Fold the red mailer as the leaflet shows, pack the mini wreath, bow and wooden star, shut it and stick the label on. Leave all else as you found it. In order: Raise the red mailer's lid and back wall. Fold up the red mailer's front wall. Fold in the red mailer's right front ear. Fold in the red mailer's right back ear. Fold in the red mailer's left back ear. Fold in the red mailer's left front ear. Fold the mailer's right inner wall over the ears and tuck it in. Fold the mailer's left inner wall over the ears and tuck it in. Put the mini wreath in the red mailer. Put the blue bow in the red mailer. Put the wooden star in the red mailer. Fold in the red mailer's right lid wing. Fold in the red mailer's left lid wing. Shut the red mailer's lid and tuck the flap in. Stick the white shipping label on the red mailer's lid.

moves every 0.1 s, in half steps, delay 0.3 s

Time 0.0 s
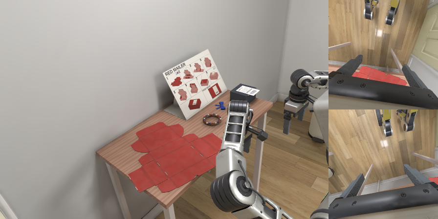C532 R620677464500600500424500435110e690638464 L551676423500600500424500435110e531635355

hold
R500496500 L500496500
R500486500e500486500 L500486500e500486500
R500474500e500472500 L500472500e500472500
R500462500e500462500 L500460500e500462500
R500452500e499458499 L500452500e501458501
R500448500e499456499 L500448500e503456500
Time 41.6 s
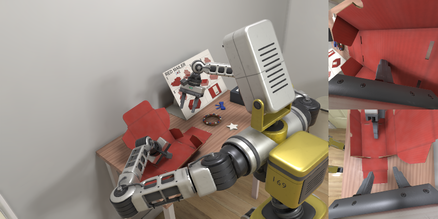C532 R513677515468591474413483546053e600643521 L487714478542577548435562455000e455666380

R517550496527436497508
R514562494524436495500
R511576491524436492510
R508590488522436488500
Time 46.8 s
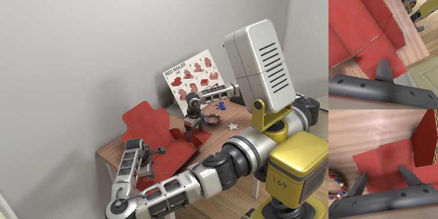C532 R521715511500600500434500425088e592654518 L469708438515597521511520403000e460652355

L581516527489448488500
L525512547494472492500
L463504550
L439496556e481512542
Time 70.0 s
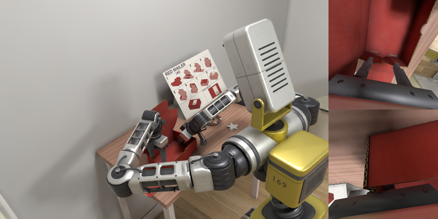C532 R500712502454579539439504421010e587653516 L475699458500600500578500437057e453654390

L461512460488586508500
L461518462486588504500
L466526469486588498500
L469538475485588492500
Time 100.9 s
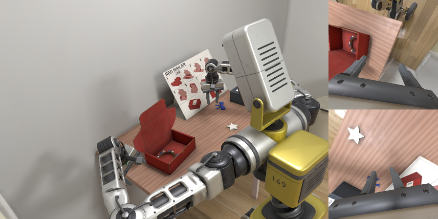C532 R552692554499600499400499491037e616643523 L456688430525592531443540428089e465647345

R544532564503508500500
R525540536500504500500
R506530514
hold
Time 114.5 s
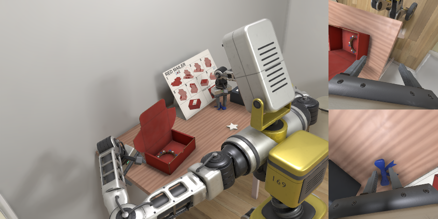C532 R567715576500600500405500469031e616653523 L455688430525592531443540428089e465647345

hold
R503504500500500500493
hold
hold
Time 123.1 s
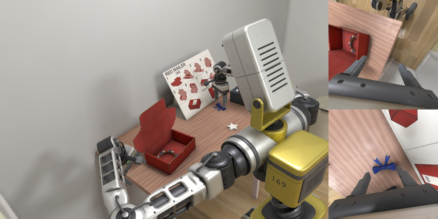C532 R565705574500600500460500592073e616649523 L455688430525592531443540428089e465647345

R500500500500496500495
R501500496500474500500
R504502493500448500493
R507504490500426500500
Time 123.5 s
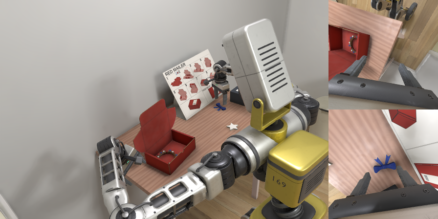C532 R565704574500600500460500592073e616649523 L455688430525592531443540428089e465647345

R507506490499412501492
R506506487499406501500
R506504487500406500493
R506504487500406500500
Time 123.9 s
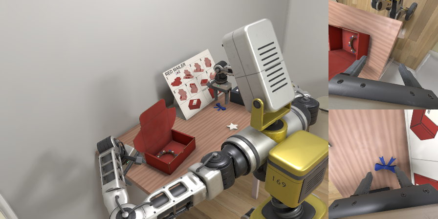C532 R566705572500600500426500567053e619649523 L455688430525592531443540428089e465647345

R508510488500406500495
R506524487500414500500
R507536490500426500500e511508499
R503538494500456500500
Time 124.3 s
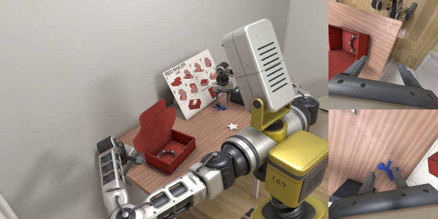C532 R567706569500600500400500503041e622650523 L455688430525592531443540428089e465647345

R501530499500484500495
R500522500
R500512500500500500490
R500506500
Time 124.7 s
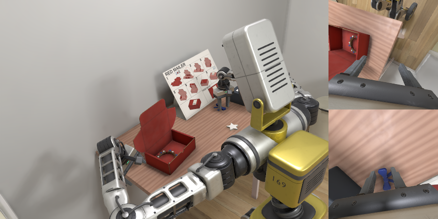C532 R568713567500600500408500461036e625652523 L455688430525592531443540428089e465647345

hold
hold
hold
hold
hold
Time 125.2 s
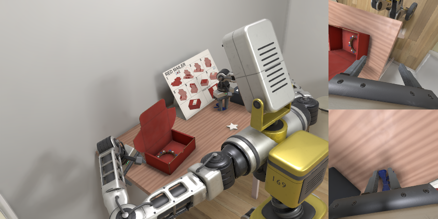C532 R568715567499600500408499460026e625653523 L455688430525592531443540428089e465647345

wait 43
R503504500500502500490
R503504500500502500490
R503506500499502499497
hold
hold
hold
hold
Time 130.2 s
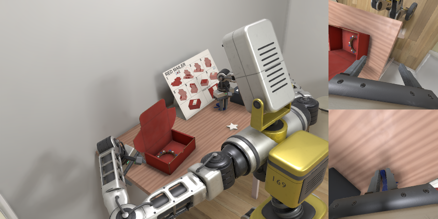C532 R568715567499600500408499460014e625653523 L455688430525592531443540428089e465647345

hold
R504506501501500499497
R504506501501500499509
R504506501499500499497
R501506501499502499497
R503508500500502497497
R503508500500500497497
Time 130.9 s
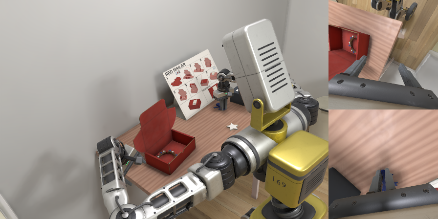C532 R568715567499600500408499460013e625653523 L455688430525592531443540428089e465647345

R501508499499500499497
R501508501500500500497
hold
hold
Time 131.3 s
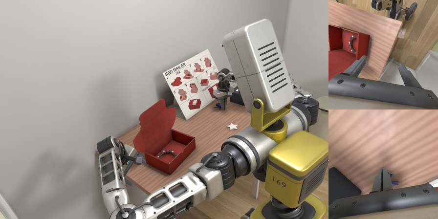C532 R568714567500600500408500460006e625653523 L455688430525592531443540428089e465647345

R501508499499502499500
hold
hold
R500500500
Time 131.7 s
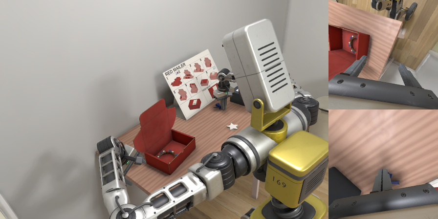C532 R568714568499600500408499460001e625653523 L455688430525592531443540428089e465647345

R500488500
R500476500
R500464500
R500458500
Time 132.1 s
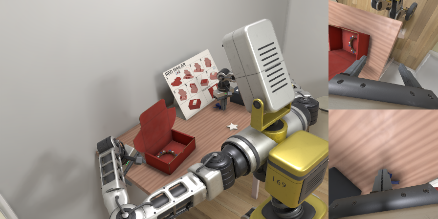C532 R568714567500600500408500460001e625653523 L455688430525592531443540428089e465647345

R500456500
R500458494
R497466489
R497482492
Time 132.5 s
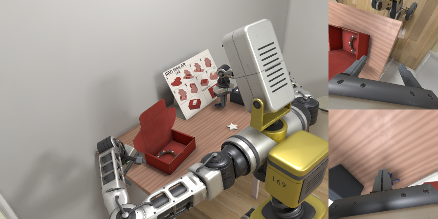C532 R568708567500600500408500461001e625650523 L455688430525592531443540428089e465647345

hold
R500500500
R500500500
hold
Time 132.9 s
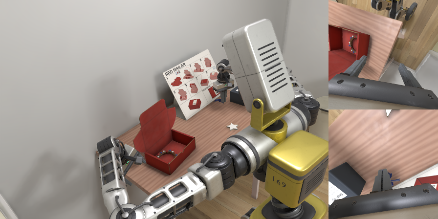C532 R568700566500600500408500461001e626647523 L455688430525592531443540428089e465647345

hold
hold
hold
hold
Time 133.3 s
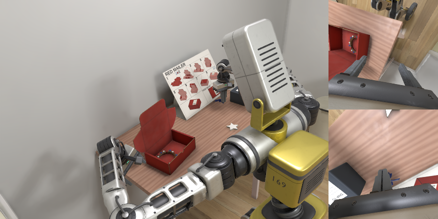C532 R568700566500600500408500461001e626647523 L455688430525592531443540428089e465647345

hold
hold
hold
hold
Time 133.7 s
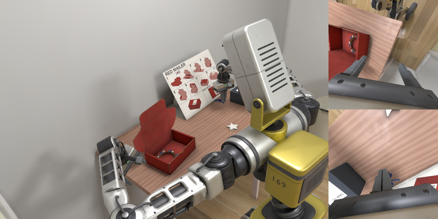C532 R568700566500600500408500461001e626647523 L455688430525592531443540428089e465647345

hold
hold
hold
R498496496
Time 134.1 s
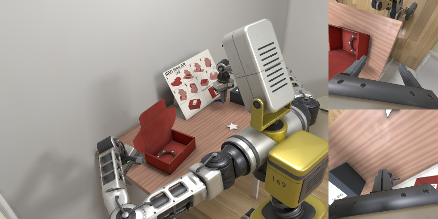C532 R568700566500600500408500461001e626647523 L455688430525592531443540428089e465647345

R486478479500506500500
R471456458500514503500
R454440434500522503500
R445440418500528503500
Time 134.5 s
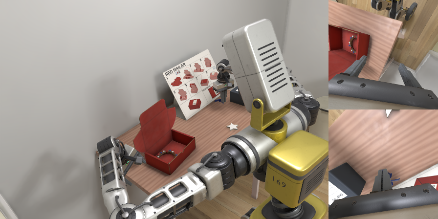C532 R568700566500600500408500461001e626647523 L455688430525592531443540428089e465647345

R432452409500532503500
R427468405500538503500
R423482403500540503500e455482500
R420490404499540504500
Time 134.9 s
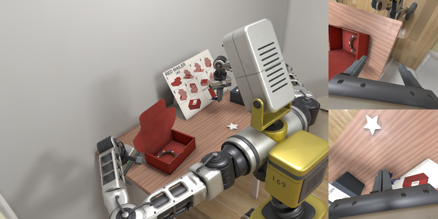C532 R559689553498600500403498475001e625643523 L455688430525592531443540428089e465647345

R417494404499540504500
R419496405499540504500
R419498405500536503500
R417500407500534503500
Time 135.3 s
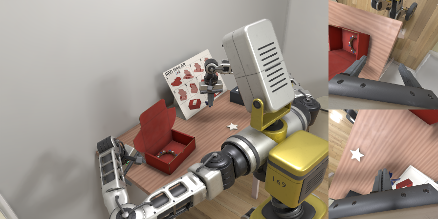C532 R542684532496600502400496503001e615639523 L455688430525592531443540428089e465647345

R414502407500532503500
R413502408499530504500
R413502411500526503500
R412502413500522503500
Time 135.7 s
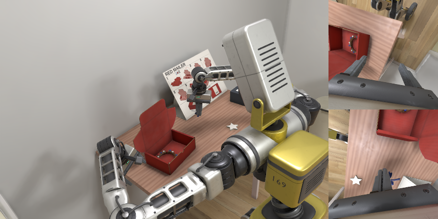C532 R525684511495600503405494529001e598638520 L455688430525592531443540428089e465647345

R410504411500520503500
R411506414500518503500
R411510414500518503500
R414520417500516503500
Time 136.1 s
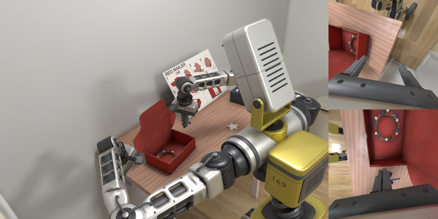C532 R506684492494600504412493547001e578637510 L455688430525592531443540428089e465647345

R426548430500512503500
R444574452500508503500
R469580478
R490572493e493550493
